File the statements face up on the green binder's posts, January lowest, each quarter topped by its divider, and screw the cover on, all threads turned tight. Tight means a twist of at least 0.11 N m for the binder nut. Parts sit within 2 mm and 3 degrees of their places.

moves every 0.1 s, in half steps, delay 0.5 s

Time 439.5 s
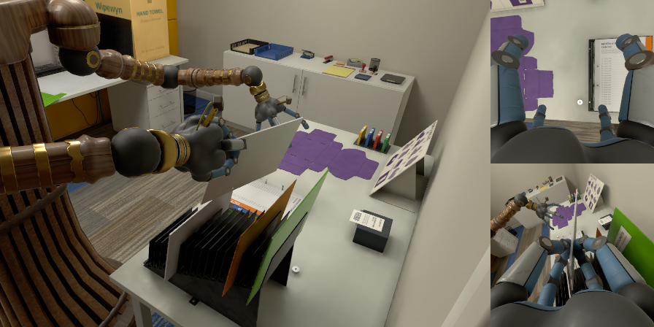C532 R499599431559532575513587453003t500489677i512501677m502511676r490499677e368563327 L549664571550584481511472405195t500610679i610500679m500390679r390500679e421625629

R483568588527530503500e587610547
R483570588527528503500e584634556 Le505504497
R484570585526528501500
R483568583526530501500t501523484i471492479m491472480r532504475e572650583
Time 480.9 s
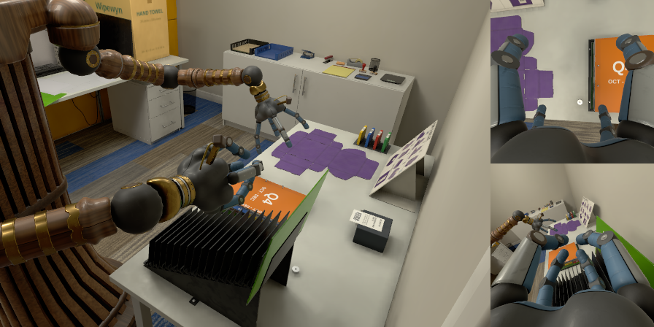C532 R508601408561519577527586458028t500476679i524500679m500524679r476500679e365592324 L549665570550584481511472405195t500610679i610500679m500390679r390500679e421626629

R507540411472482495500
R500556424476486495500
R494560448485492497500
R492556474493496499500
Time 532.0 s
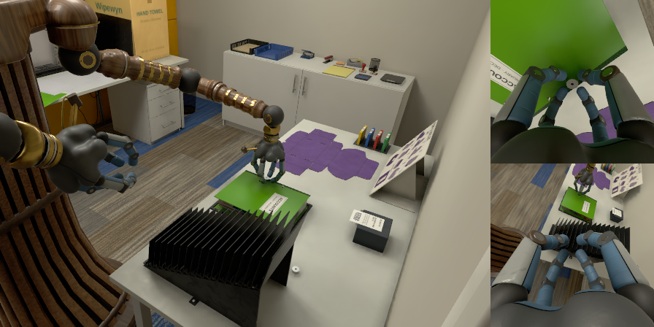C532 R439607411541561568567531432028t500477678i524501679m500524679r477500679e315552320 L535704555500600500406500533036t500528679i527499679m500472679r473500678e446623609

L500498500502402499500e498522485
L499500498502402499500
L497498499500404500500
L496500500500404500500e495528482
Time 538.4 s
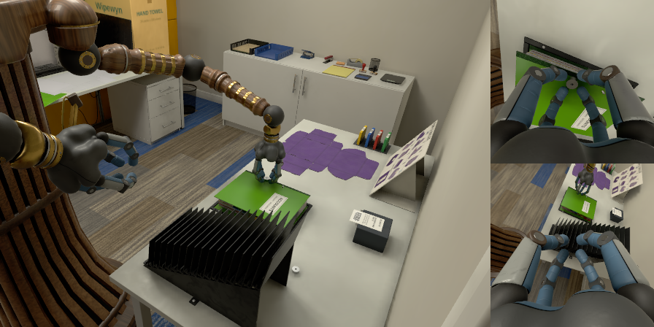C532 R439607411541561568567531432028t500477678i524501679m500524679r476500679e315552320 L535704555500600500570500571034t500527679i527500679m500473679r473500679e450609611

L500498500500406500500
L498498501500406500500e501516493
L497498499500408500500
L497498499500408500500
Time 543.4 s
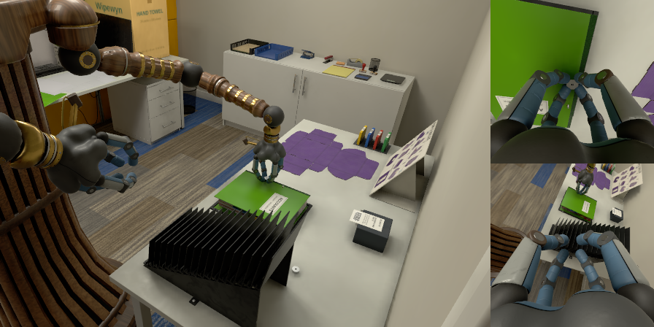C532 R439607411541561568567531432028t500477678i524501679m500524679r477500679e315553320 L535704555500600500481500598017t500519679i518498678m498482679r481502678e449613611

hold
hold
hold
L497498499500530500500
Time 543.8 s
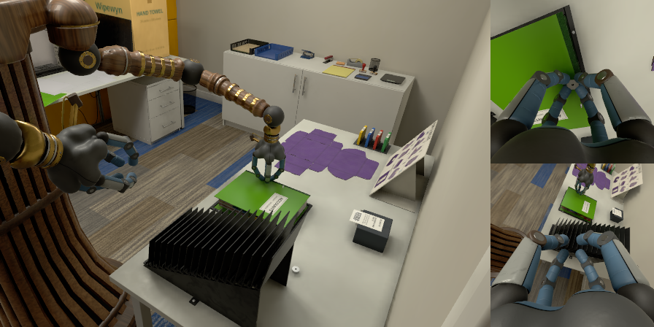C532 R439607412541561568567531432028t500477678i524501679m500524679r477500679e315552320 L535704555500600500510500599018t500519679i518498678m497482679r481502679e449612611

L497498499500554500500
L497498499500540500500i484506491m506518490r517495491
hold
Li485509491m510518490r517492491
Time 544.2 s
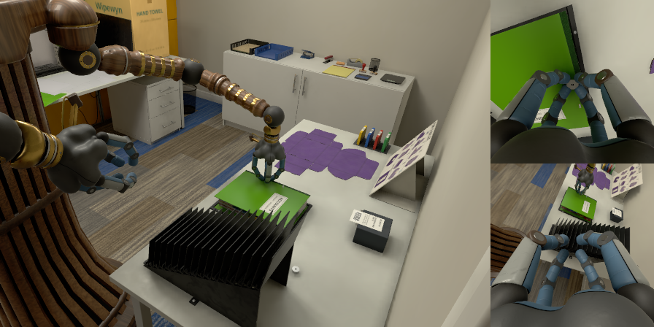C532 R439607412541561568567531432028t500477678i524501679m500524679r477500679e315552320 L535704555499600500503500600017t500519679i518499678m499482679r481501678e449612611

hold
Lt499487493i485510491m511518490r517491490
hold
Lt500493497i492504496m504509496r509496496
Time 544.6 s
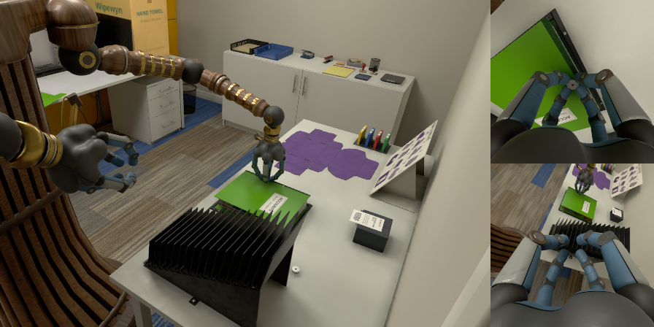C532 R439607411541561568567531432028t500477678i524501679m500524679r477500679e315552320 L535704555499600500528500596018t500519679i518497678m496482679r481504678e449611611

L497496499t500501500i500499500m499500500r500500501
Li501500500m500499500r499500500
Lt500501500i501500500m501498500r499499500
Lt500501499i502501499m501498499r498499499
Lt500502499i503501499m501497499r497499499
Lt500507499i508502500m502492500r492498499
Lm503493501r493497501
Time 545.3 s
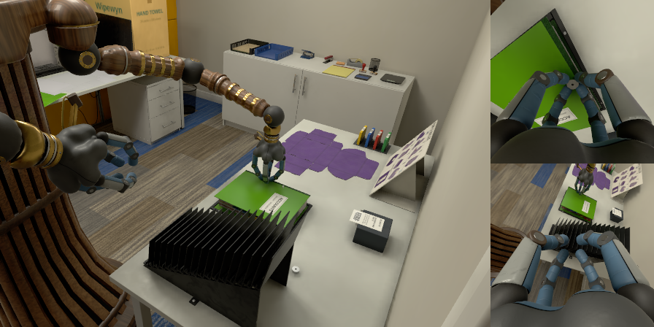C532 R439607411541561568567531432028t500477678i524501679m500524679r477500679e315552320 L535704555499600500528500596021t500521680i519497679m495480679r479505679e449611611

Lt500504500i505502501r496497501
Lm502498500
hold
hold
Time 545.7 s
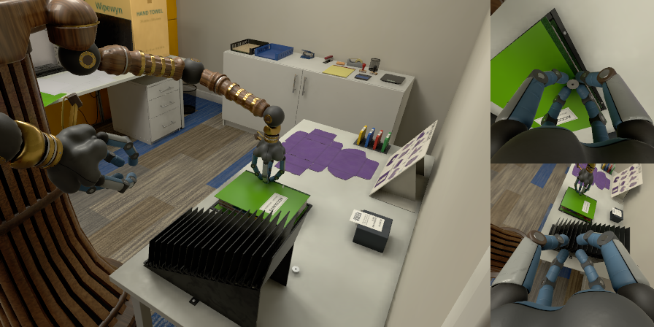C532 R439607411541561568567531432028t500477678i524501679m500524679r477500679e315552320 L535704555499600500529500596028t500525679i523498678m497477678r476503678e449611611

L498490501
L498476501
L500470496500494500500
L506474490500484500500
L512478481500470500500
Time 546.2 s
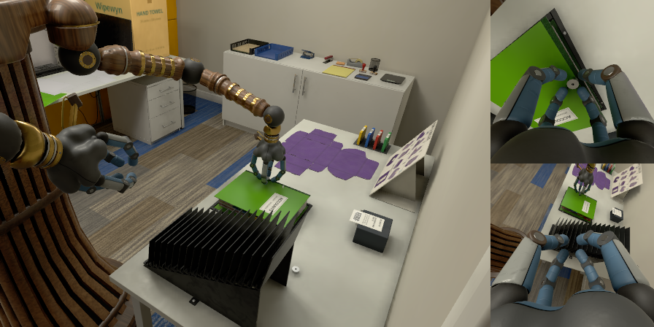C532 R439607411541561568567531432028t500477678i524501679m500524679r477500679e315552320 L535704555499600500529500596037t500529679i527500679m500472679r472500679e449611611

L518482476500456500500
L522482469500444500500e524494470
L526478465502432499500
L532474459502420499500
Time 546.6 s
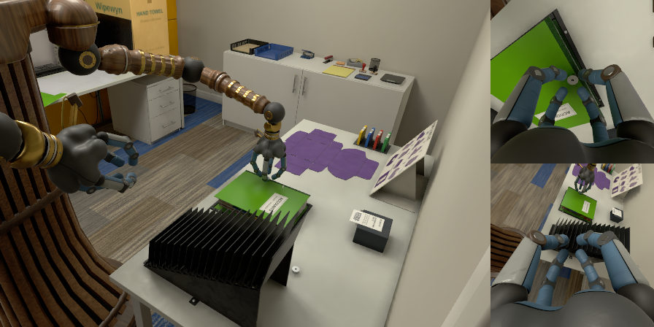C532 R439607412541561568567531432028t500477678i524501679m500524679r477500679e315552320 L536699554499600500524500597037t500529679i528500679m500472679r472500679e450610611

L535474452500412500500e536502445
L536474450500408500500e536496443
L538474449501406497500e539496439
L537476451501410497500e536498438
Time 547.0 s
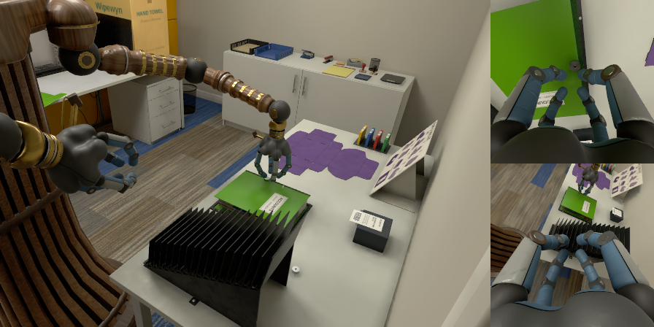C532 R439607411541561568567531432028t500477678i524501679m500524679r477500679e315552320 L541695548499600500482500598037t500529679i528500679m500472679r472500679e455609605

L534480458499420498500e530496444
L526484465499432498500
L521486472502444499500
L517490477502458499500
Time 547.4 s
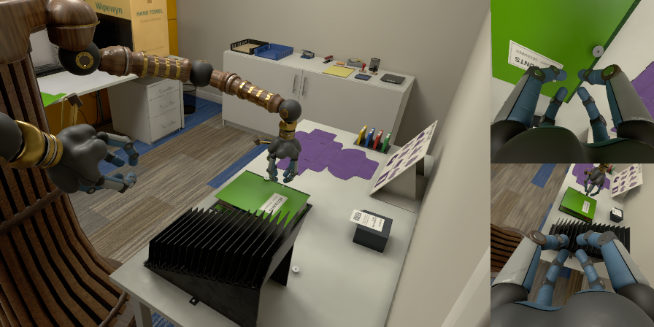C532 R439607411541561568567531432028t500477678i524501679m500524679r477500679e315552320 L549690537499600500423499564037t500529679i528500679m500472679r472500679e462608594

L516492479499474498500
L510494485499486498500
L502496492
hold
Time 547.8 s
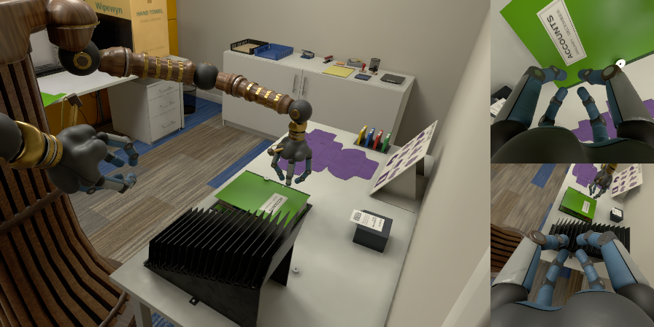C532 R439607411541561568567531432028t500477678i524501679m500524679r477500679e315552320 L556687529499600500401499516037t500529679i528500679m500472679r472500679e467607583

hold
hold
hold
L501500502
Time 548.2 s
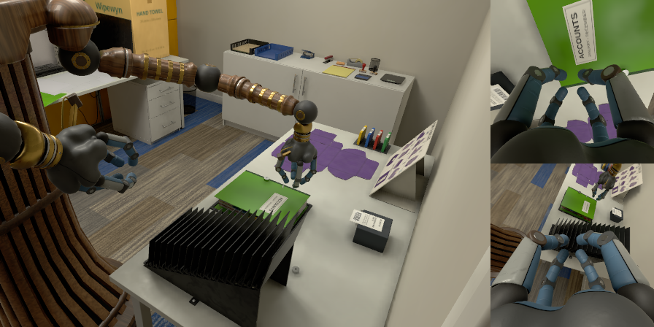C532 R439607411541561568567531432028t500477678i524501679m500524679r477500679e315552320 L559686525500600500400500502037t500529679i528500679m500472679r472500679e469607579

hold
L498498501
hold
hold
L497498502
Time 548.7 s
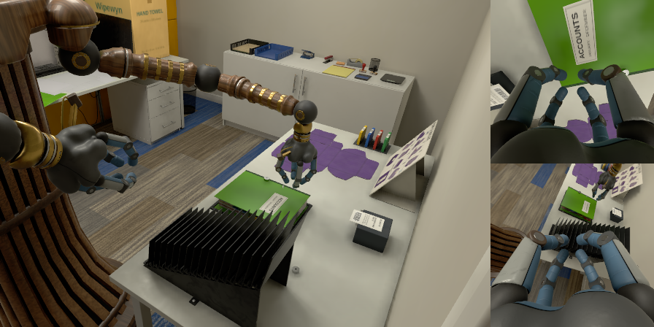C532 R439607411541561568567531432028t500477678i524501679m500524679r477500679e315552320 L559686525500600500400500502037t500529679i528500679m500472679r472500679e469607579

L495498503 B501500500
L491498505 B503499500
L488498507 B506499500
L484500509 B509498500
L481500511e494500515 B511498500
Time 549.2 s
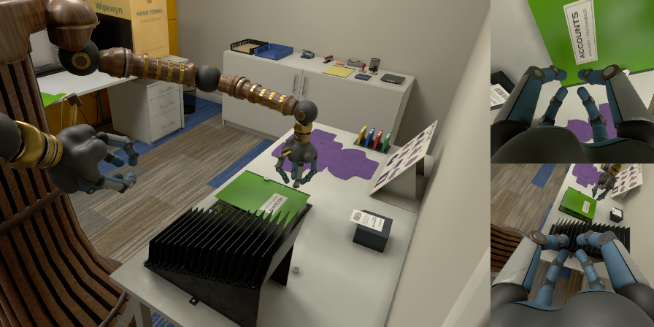C532 R439607411541561568567531432028t500477678i524501679m500524679r477500679e315552320 L559686525500600500400500502037t500529679i528500679m500472679r472500679e469607579

L477500513e491498521 B513497500
L474498515 B514497500
L472496516 B514497500
L472496516 B514497500
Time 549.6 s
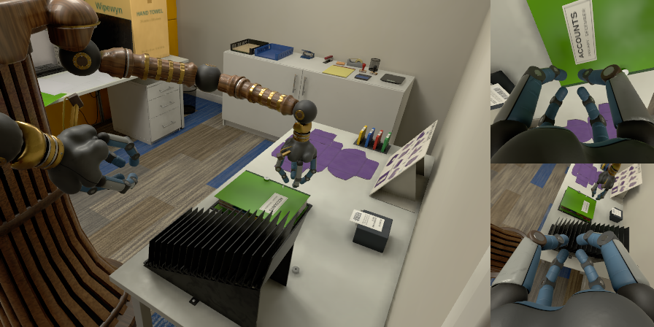C532 R441607410541561568567531432028t500477678i524501679m500524679r477500679e317553319 L559686526500600500400500502037t500529679i528500679m500472679r472500679e470608581

L473498518 B514497500
L476500514 B513498501
L479500512 B512498501
L482498513 B510498500
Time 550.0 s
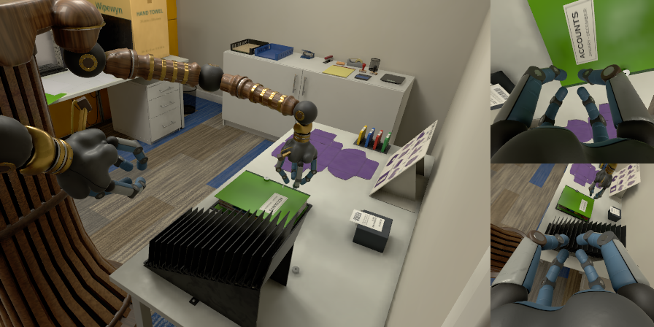C532 R446607407541561568567531432028t500477678i524501679m500524679r477500679e322553316 L559686525500600500400500502037t500529679i528500679m500472679r472500679e472608584

L484498509 B508498500
L488498507 B505499500
hold
hold
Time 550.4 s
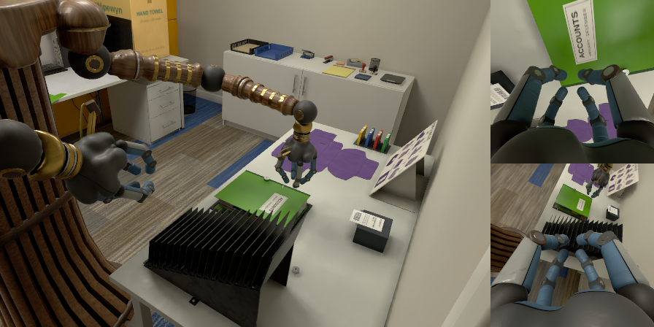C532 R451607404541561568567531433028t500477678i524501679m500524679r476500679e328553313 L559686526500600500400500502037t500529679i528500679m500472679r472500679e473610587

hold
hold
hold
L498500497m500501500r501500500
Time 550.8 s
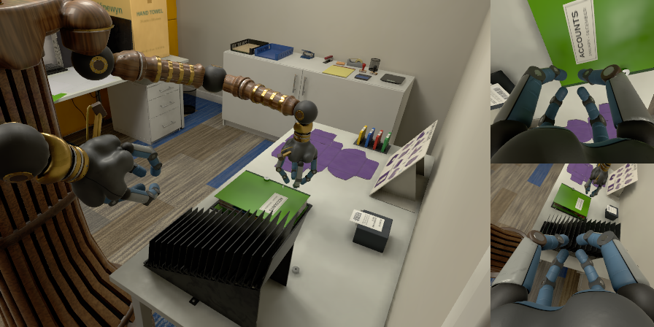C532 R453607402541561568567531433028t500477678i524501679m500524679r477500679e330553311 L559686526500600500400500502037t500529679i528500679m500472679r472500679e474610588

L497500483500494500500i499500500
L496500465500484500500t500496499i494500498m500506498r506500498
L495502447498472501500t500498500i498500500m500502500r503500500
L496504431498460501500i498500499m500502499r502500499
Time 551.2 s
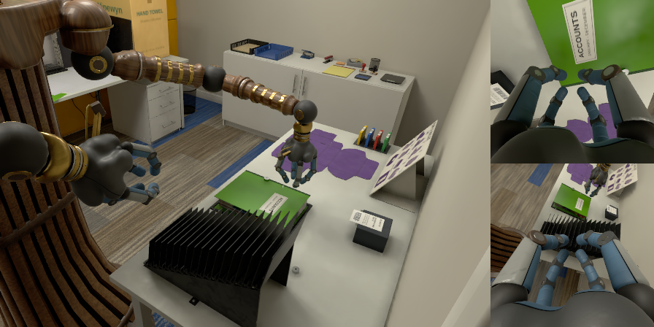C532 R453607403541561568567531432028t500477678i524501679m500524679r476500679e330553311 L559686526500600500400500502037t500529679i528500679m500472679r472500679e474610587

L497508417499450503500t500495498i493500497m500508497r508500497e525510440
L494510409499446503500t500499500i501500500m501500500r501500500e527508434
L494508404499444503500t500496498i495500498m500505498r505500498e526512428
L494508404499442503500t500501501i503500502m500497502r496500502e522516425
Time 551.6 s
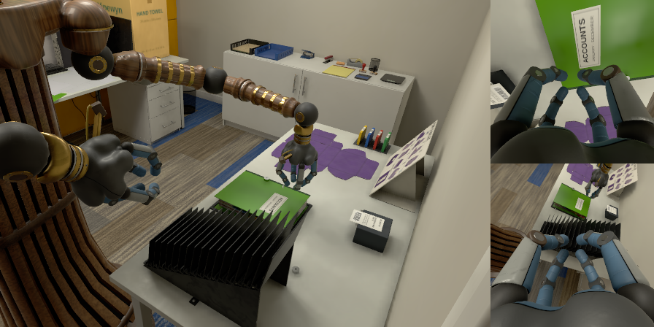C532 R453607403541561568567531432028t500477678i524501679m500524679r477500679e330553311 L559686519499600499400499490031t500526678i524500678m500475678r475500678e476612583

L494510404499442503500t500499500i499500500m500502500r502500500e520514422
L495512406499442503500t500495498i493500497m500507497r508500497e516514422
L495512406499442503500t500500501i502500501m500498501r498500501e515512418
L495514406499442503500m500495502e511512418
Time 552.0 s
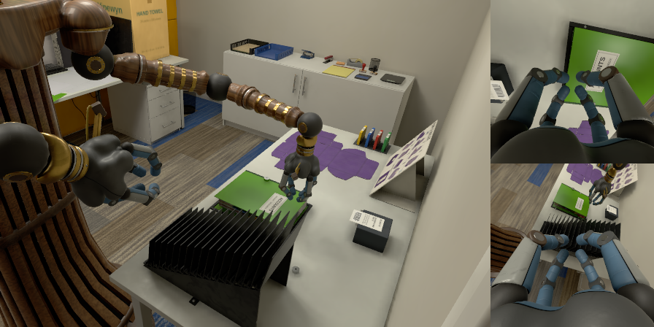C532 R453607403541561568567531432028t500477678i524501679m500524679r477500679e330553311 L558689499497600498412497452026t500524678i522500677m500478677r479500677e481614570

L495514406499442503500i506500503e511510413
L494516409499444503500e509508410
L495518418499450503500t500501500e504506417
L495518430501456502500
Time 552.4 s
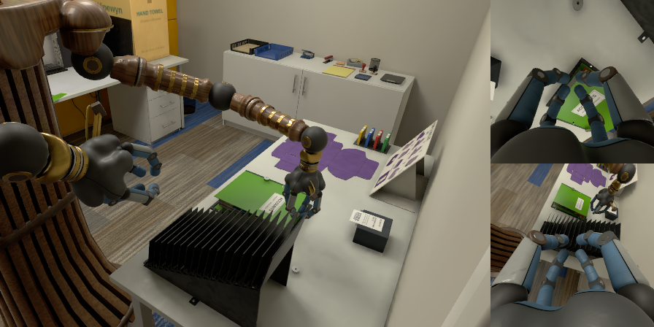C532 R453607403541561568567531432028t500477678i524501679m500524679r477500679e330552311 L557692478495600497442495419019t500521677i518500676m500482676r483500676e485617553

L494518446501470502500
L497516458500484500500
L498510480
L498502497499498498500
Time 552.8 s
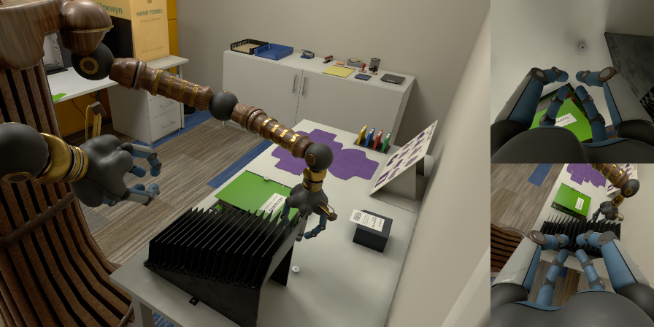C532 R453607402541561568567531432028t500477678i524501679m500524679r477500679e330552311 L557695458494600495481494402028t500524679i524500679m500476678r477500679e487619535

hold
hold
L498522501
L497548499
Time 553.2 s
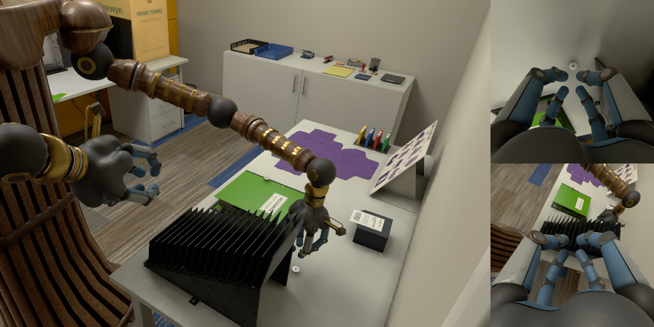C532 R453607402541561568567531432028t500477678i524501679m500524679r477500679e330552311 L556699448493600495496495400029t500524679i524500679m500476679r476500679e486620525

L495560498
L495558498497502499500e492518474
L496548500
L497534502
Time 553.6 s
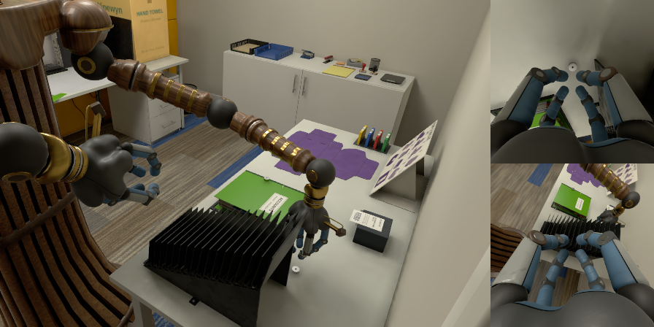C532 R453607402541561568567531432028t500477678i524501679m500524679r477500679e330552311 L556701448494600495497494400029t500524679i524500679m500476679r476500679e486621525

L496528500
L498524501
L504514507
L511502515
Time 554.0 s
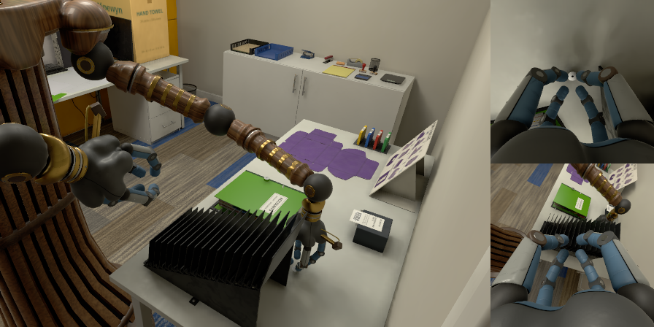C532 R453607402541561568567531432028t500477678i524501679m500524679r477500679e330552311 L556714447493600494496494400029t500524679i524500679m500476679r476500679e484625521

L513498518
L512498516
L504498507502500496500
L495500498506500494500
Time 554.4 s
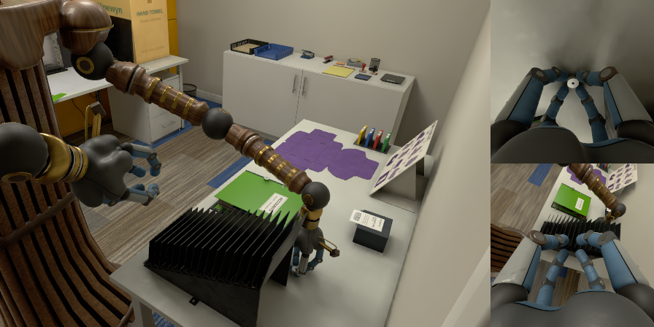C532 R453607402541561568567531432028t500477678i524501679m500524679r477500679e330552311 L556719447493600494496493400029t500524679i524500678m500476678r476500679e483627519

L492500498507500492500
L493500499507500492500
L497502502506500494500
hold
